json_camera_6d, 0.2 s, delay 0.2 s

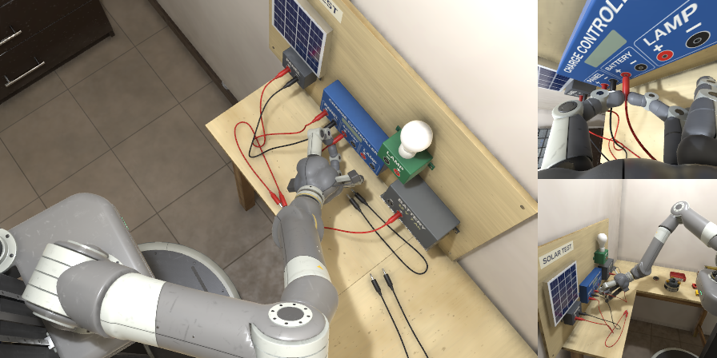R 144 -83 1352, 31 -67 68, 41 74 54, 3, tips 0 -16 158, 30 115 165, 0 10 160, -30 114 165. Base. Camera 1388, 0 -30 -95
{"arm": {"position": [0.144, -0.083, 1.352], "rotation": [0.858, -0.106, -0.502, 0.406, 0.739, 0.538], "gripper": 0.003, "thumb": [0.000, -0.016, 0.158], "index": [0.030, 0.115, 0.165], "middle": [0.000, 0.010, 0.160], "ring": [-0.030, 0.114, 0.165]}, "base": [0.000, 0.000, 0.000]}

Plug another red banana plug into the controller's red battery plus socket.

{"arm": {"position": [0.151, -0.087, 1.355], "rotation": [0.858, -0.106, -0.502, 0.406, 0.739, 0.538], "gripper": 0.000, "thumb": [0.000, 0.006, 0.143], "index": [0.030, 0.106, 0.171], "middle": [0.000, -0.021, 0.135], "ring": [-0.030, 0.102, 0.174]}, "base": [0.000, 0.000, 0.000]}
